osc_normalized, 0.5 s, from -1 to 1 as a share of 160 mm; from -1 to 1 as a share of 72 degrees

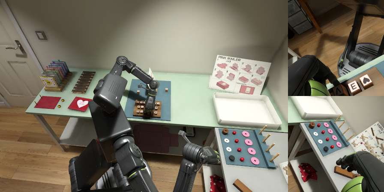R 360 -374 291, 0 0 -100, 100 0 0, 96, tips 15 -12 123, 21 106 124, 4 106 125, -13 107 122, -28 104 102. L 309 190 70, -15 19 -97, 50 86 9, 7, tips 15 -30 124, 16 -60 125, 7 -45 63, -10 -42 57, -22 -42 51. Base. Camera -21 -593 1107, 26 64 -72, 92 -40 -2

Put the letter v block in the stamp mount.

[0.000, 0.000, 0.000, 0.000, 0.000, 0.000, -1.00, 0.000, 0.000, 0.000, 0.000, 0.000, 0.000, 0.000, 0.000, 0.000, 0.000, 0.000, 0.000, 0.000, 0.000, 0.000, -0.010, 0.007, -0.038, -0.001, 0.004, 0.015, 1.00, 0.000, 0.000, 0.000, 0.000, 0.000, 0.000, 0.000, 0.000, 0.000, 0.000, 0.000, 0.000, 0.000, 0.000, 0.000, 0.000, 0.000, 0.000]
